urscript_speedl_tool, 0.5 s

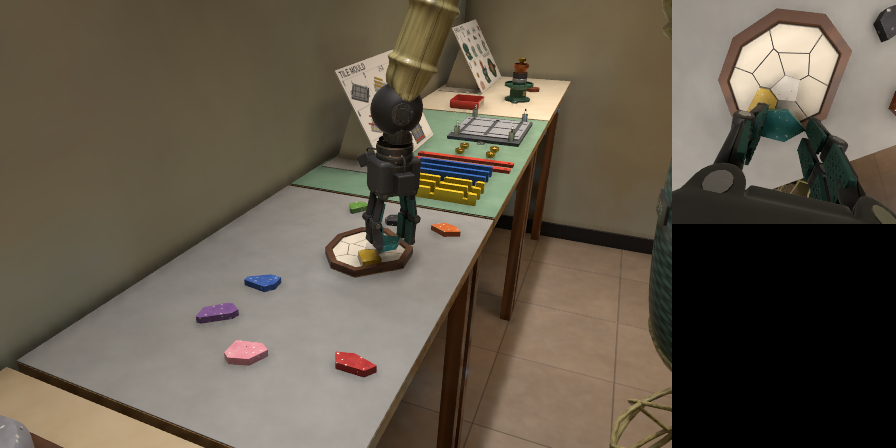R 96 452 940, -1 100 0, 93 1 38, 51. Camera 517, 0 42 91, 100 1 0

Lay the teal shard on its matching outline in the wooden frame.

speedl(in_tool([0.015, 0.012, 0.015, -0.01, -0.01, 0.09]), a=5)
rq_move(148)
